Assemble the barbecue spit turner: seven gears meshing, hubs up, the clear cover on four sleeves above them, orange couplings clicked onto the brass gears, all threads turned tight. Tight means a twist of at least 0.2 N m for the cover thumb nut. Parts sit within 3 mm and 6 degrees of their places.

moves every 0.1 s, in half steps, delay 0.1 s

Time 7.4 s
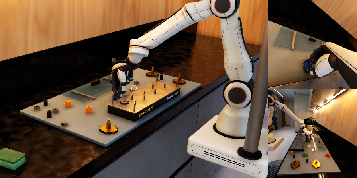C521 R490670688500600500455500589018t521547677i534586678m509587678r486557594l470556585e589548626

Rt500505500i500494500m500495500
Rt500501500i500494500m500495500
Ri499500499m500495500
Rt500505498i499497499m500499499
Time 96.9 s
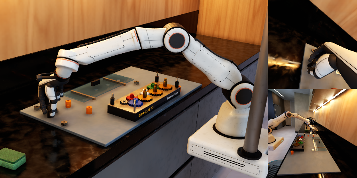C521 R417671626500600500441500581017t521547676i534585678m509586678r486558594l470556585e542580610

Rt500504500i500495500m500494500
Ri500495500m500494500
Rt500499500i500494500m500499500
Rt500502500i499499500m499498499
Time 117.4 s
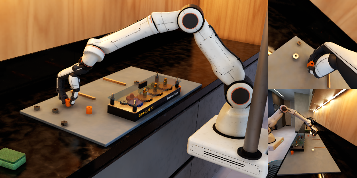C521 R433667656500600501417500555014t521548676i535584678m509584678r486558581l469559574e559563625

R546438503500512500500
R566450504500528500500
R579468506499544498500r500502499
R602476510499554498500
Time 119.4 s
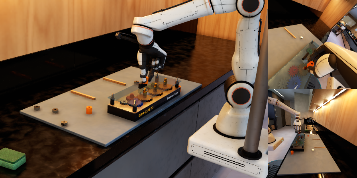C521 R519641664500600500540500592014t521548676i535584678m509584678r486561580l469559572e608545617

Rt504528490
hold
hold
R501500502
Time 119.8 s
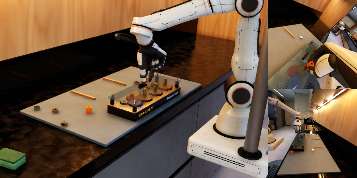C521 R519641664501600500540500592014t522548676i535584678m509583678r486561580l469559572e607545617

hold
R500500500501500502500
Ri496482494
hold
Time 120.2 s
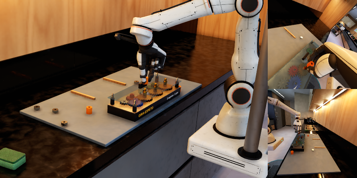C521 R519641664500600500540500592014t522548676i535584678m509583678r486561580l469559572e607545617

hold
R503514501
R502526499501500502500
R504528499
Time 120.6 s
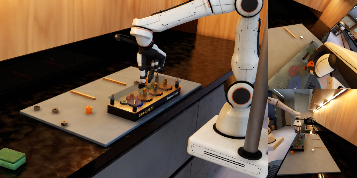C521 R519644664500600501540499592014t522548676i534584679m509583678r486561580l469559572e607545617

R504522499501500504500
R504518500
R505518502
R503522501500500500500
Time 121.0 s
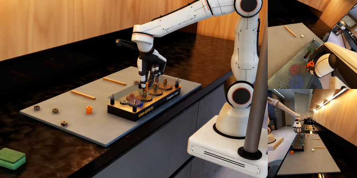C521 R519649664498600501540499592014t522548676i534584679m509583678r486561580l469559572e606545617

R502528499
R503522501
hold
R503506501t503529489i497484494
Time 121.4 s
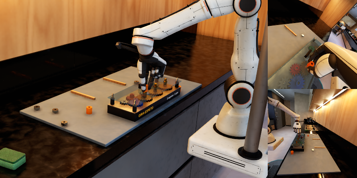C521 R519651664498600502540499592014t522548676i534584679m509583678r486561580l469559572e605545617

R503498501
R501492502
R501486502
hold
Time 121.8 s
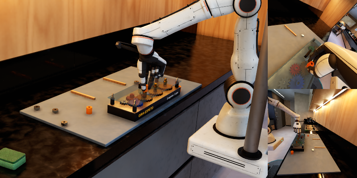C521 R519650664499600501540499592014t521548676i535584679m509583678r486561580l469559572e606545617

hold
hold
R503500501
R503504501t502522493i497488496m499489495
R503506501t501508498i499496499m500496499
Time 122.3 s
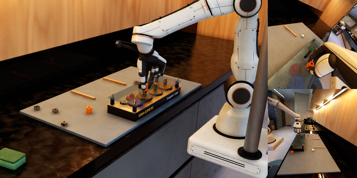C521 R519650664499600501540499592014t521548676i535584679m509583678r486561580l469559572e606545617

R502506499t500499500i500501500m500501500
R502500499t500499500
R503492501t500499500i500502500m500502500
R501478502t500498500i500502500m500502500
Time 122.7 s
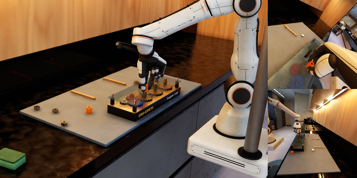C521 R519650664499600501540499592018t521546676i535586679m509585678r486561580l469559572e606545617

R497462499t500495499i500507499m500506499r500499502l500499502
R483446494t500492499i499508499m500509499r500500505
R462440485500498500500t500495500r500499506l501497507
R430466474499490498500i499502500m500503501r500495506l501498504
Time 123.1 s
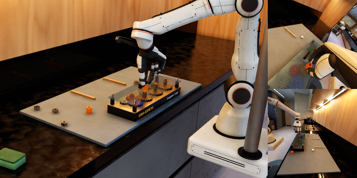C521 R517641663498600502540499592032t521540676i535593678m509593677r486561583l468558574e606545617

R400500464499480498500r500496506l501498508
R388524460499478498500m500499500r500498506
R385530457497478499500r500501505l501499505
R385532459498480501500r500500503
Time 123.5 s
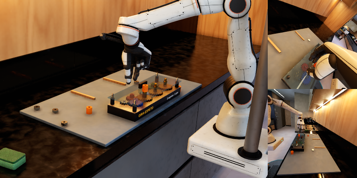C521 R496641655500600501528499596034t521539676i534594678m509594678r486557591l469556582e588548617

R385532459499480503500r500500502l501500502
R385532459499480503500
R390532459497480503500
R410538466497484503500
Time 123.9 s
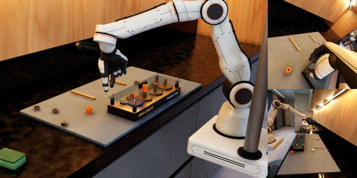C521 R471648646502600501514499599033t521539676i534594678m509594678r486557593l470555585e568557614

R432544475499488503500
R462544485500492504500
R487538494
R500522500
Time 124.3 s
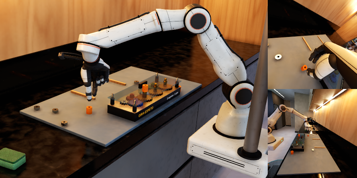C521 R458657641502600501506499600033t521539676i534594678m509594678r486557594l470555585e559562613

hold
hold
hold
hold
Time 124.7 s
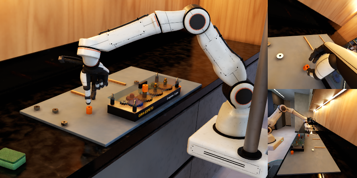C521 R458659641500600500506500600033t521539676i534594678m509594678r486557594l470555585e559562613

hold
R504498500
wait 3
R504512499
R504528499
R502538499
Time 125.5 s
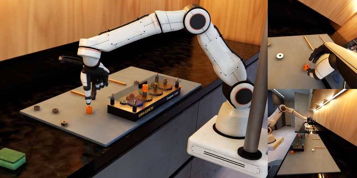C521 R458661641500600500506500600033t521539676i534594678m509594678r486557594l470555585e558563613

R502538499
R503536501
R503530501
R503516501
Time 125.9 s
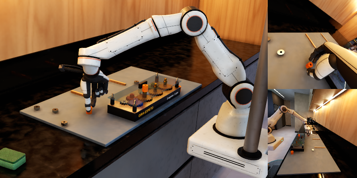C521 R458670641500600500506500600033t521539676i534594678m509594678r486557594l470555585e556565612

hold
hold
Rt500502500i500497500m500498500
Rt500504500i500495500m500496500
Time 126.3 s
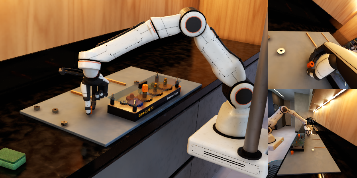C521 R458671641500600500506500600033t521539676i534594678m509594678r486557594l470555585e556565612

Ri500495500m500496500
Rt500504500i500495500m500496500
Rt500503500i500495500m500496500
Rt500503500i500495500m500496500
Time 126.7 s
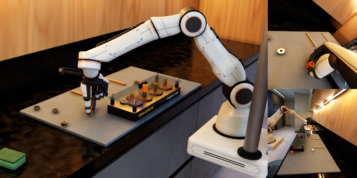C521 R458671641500600500506500600023t521543676i534587678m509589678r486557594l470555585e556565612

Rt500503500i500494500m500496500
Rt500499500i500499500m500495500
Rt500501500i499498499m501500500
Rt501512497i498494498m500496498r500501498l500500498
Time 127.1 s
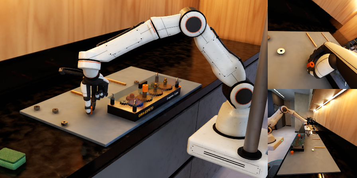C521 R458671641500600500506500600019t521543677i534584679m509584678r486557594l470555585e556565612

Rt502522493i498490496m500493496r500500496l501500496
Rt502523493i498489496m499491496r500500496
Ri498488496m499491496r500500496l501501496
Rt502520494r500500496l501501496
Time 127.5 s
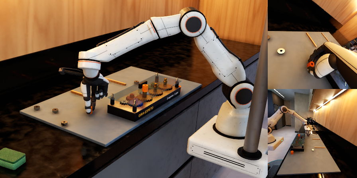C521 R458671641500600500506500600016t521547676i534584678m509585677r486557590l470556581e556565612

Rr500500496
Rm500491496r500501496l500501497
Rr500501496l500501497
R504496500
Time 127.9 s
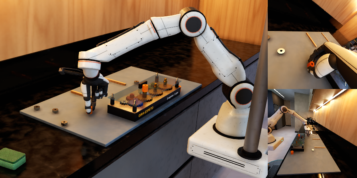C521 R458671641500600500506500600015t521547676i534583678m508584677r486557585l470557577e556565612

R504478500r499501496l500501497
R504456500
R510426505t503521493i497487496m500490496r499502498l500501498
R525404514t503520494i498488496m500491496r500502499l500501499
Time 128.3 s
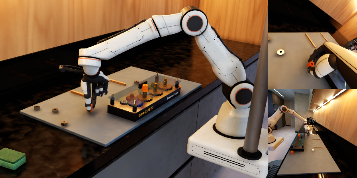C521 R458665641500600500506500600015t521547676i534583678m508584677r486558581l469558573e559562613

R555402532500494500500t503521493i497487496m500490496r500502499l500501499
R587418548500488500500t503524492i497486495m500489495r500502499
R609444561500484500500t503527490i497484494m499488494
R620462567499484498500t503529490
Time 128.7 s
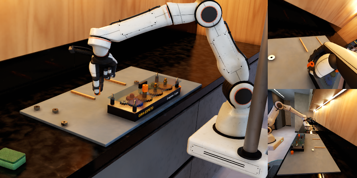C521 R472646649499600500500500600015t521547676i534583678m509584677r486561580l469559572e580550616

R620474567499484498500m499487495
R623474568501484497500i496484494m500488495
R620476567502486499500
R620476567502486499500
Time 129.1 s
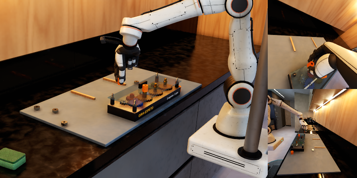C521 R497641663500600499487501599014t521548676i535583678m508583677r486561580l469560572e608545617

R623474568501486497500
R618476566503486497500
R609486561504486499500
R590500551502488499500
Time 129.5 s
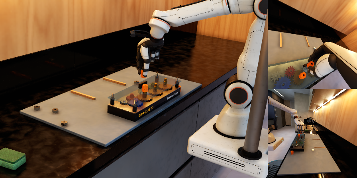C521 R523636678499600499476500597014t521548676i535583678m509583677r486561580l469560572e631547607

R555520532
R523534515
R505526502
R501510502t504525491m500490495
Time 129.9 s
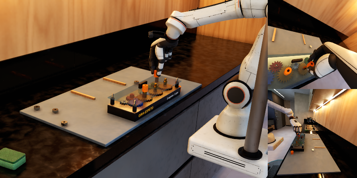C521 R533641683499600499472501596014t521548676i535583678m509583677r486561580l469560572e634548604

Rt503521493i496487495m500492496r499501499
Rt503519494m500493497
R500498500
hold
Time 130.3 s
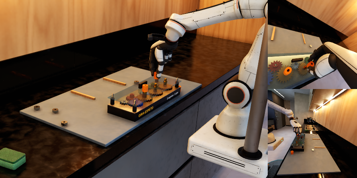C521 R533641684500600500472500596015t522547676i534584678m509583677r485561579l469560572e634548604

hold
R498500501
hold
hold
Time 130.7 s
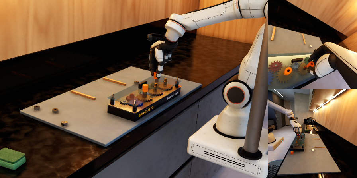C521 R533641684500600500472500596015t522547676i534584678m509583677r485561579l469560572e633548604

hold
R502514499
R502526499501500502500
R502528499t502521493i497486495
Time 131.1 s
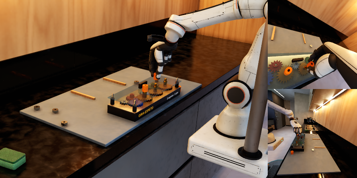C521 R533644683500600500472500596015t522547676i534584678m509583677r485561579l469560572e633547604

R502524499501498502500
R501520502t502520494
R501518504501500502500
R503522501
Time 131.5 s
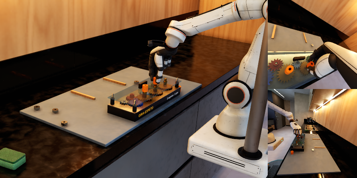C521 R533648684498600501471499596015t522547676i534584678m509583677r485561579l469560572e632547605

R502528499t502523493i497485495m500492497
R502524499t503526491i497484494m500490496
Rt503529490i497482494m499489496
R502504499t503529489i497484494m499488495
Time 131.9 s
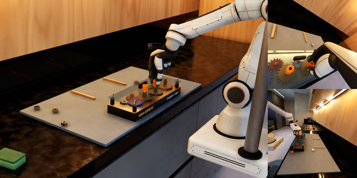C521 R533651684498600501471498596014t521547676i534583678m509583677r485561579l469560572e631547605

R502498499
R502492499
R502486499
R500486500t503525491i496485494m500489495
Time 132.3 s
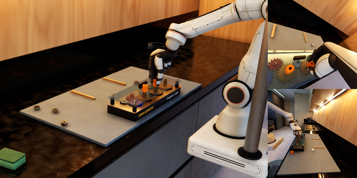C521 R533650684498600501471499596014t522548676i535584678m508583677r485561579l469560572e632547605

Rt503528490i496483494m500488494
hold
hold
R501500502
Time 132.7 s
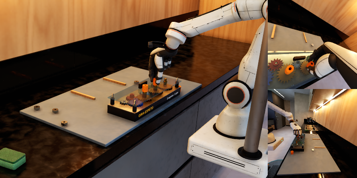C521 R533649684498600501471499596014t522548676i535584679m508583677r485561579l469560572e632547605

R501506502t502521493i497487495m500491496
R502508499t501507498i499496499m500497499
R502506499t500499500i500501500m500501500
R500498500t500499500i500502500
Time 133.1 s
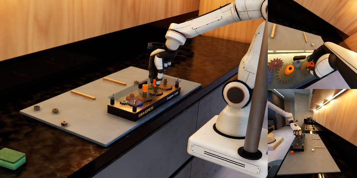C521 R533650684498600501471499596016t522547676i535585679m508584677r485561579l469560572e631547605

R500492500t500499500i500502500m500502500
R503478501t500499500i500502500m500502500
R507464506t500495500i499506500m500506500r500499502l500499502
R518458519500494500500t500492500i499509499m500508500l500500504
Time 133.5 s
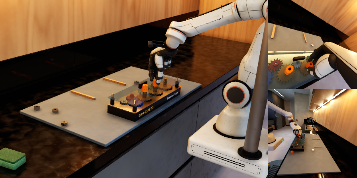C521 R533646684498600501471499596022t522544676i535588679m508587677r485561580l469559572e633548604

R529460532499486498500t500494500i499507499r500497508l500498505
R539468545499482498500t500498500i499503499m501503500r500498505l502497508
R543478550502480499500i499499500r500498509
R545486549502480499500i500499500r500499507l501500504
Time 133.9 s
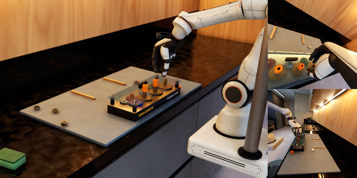C521 R541639693499600500459499591034t521539676i534595678m509593677r486558587l469556581e633549597

R543486545502482499500r500499506l500500503
R541486546502482499500
R539486545502484499500
R541488544501484497500r500500501l501499501
